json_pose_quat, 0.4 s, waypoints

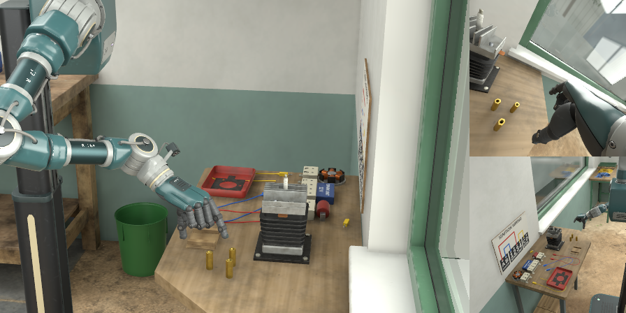R 357 -311 128, 24 -8 -97, 86 -45 25, 64, tips 15 -6 124, 15 102 125, 6 44 74, -10 40 66, -21 39 60. Base. Camera 475 -1678 829, -3 93 -36, 100 4 0
{"arm": {"position": [0.357, -0.311, 0.128], "rotation": [0.100, 0.847, 0.515, 0.083], "gripper": 0.064, "thumb": [0.015, -0.006, 0.124], "index": [0.015, 0.102, 0.125], "middle": [0.006, 0.044, 0.074], "ring": [-0.010, 0.040, 0.066], "little": [-0.021, 0.039, 0.060]}, "base": [0.000, 0.000, 0.000]}

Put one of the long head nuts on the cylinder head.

{"arm": {"position": [0.385, -0.293, 0.119], "rotation": [0.074, 0.848, 0.521, 0.062], "gripper": 0.037, "thumb": [0.015, 0.013, 0.125], "index": [0.015, 0.081, 0.125], "middle": [0.006, 0.043, 0.074]}}
